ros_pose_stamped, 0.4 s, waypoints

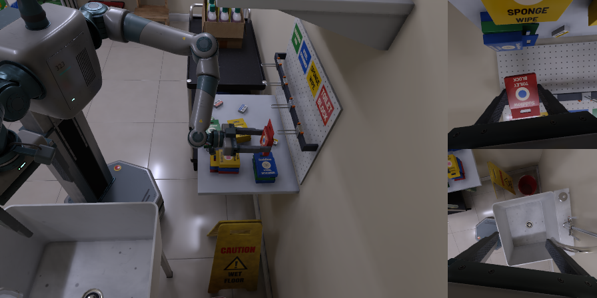R 387 -464 405, 0 0 -100, 0 -100 0, 128. L 811 74 185, 93 35 -7, -35 93 -8, 78. Base. Camera 803 -638 974, -13 61 -78, 96 28 7
right_pose: {position: {x: 0.3871, y: -0.4639, z: 0.4048}, orientation: {x: -1.000, y: 0.000, z: 0.001, w: 0.001}}
right_gripper: {position: 0.1280}
left_pose: {position: {x: 0.8111, y: 0.0737, z: 0.1851}, orientation: {x: -0.157, y: 0.714, z: 0.095, w: 0.675}}
left_gripper: {position: 0.0781}
base: {forward: 0.0000, left: 0.0000, turn_left: 0.000}

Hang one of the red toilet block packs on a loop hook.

right_pose: {position: {x: 0.3869, y: -0.4626, z: 0.4057}, orientation: {x: -1.000, y: 0.000, z: 0.001, w: 0.001}}
left_pose: {position: {x: 0.8261, y: 0.0603, z: 0.1966}, orientation: {x: -0.123, y: 0.696, z: 0.124, w: 0.696}}
left_gripper: {position: 0.0753}
base: {forward: 0.0000, left: -0.0001, turn_left: 0.000}
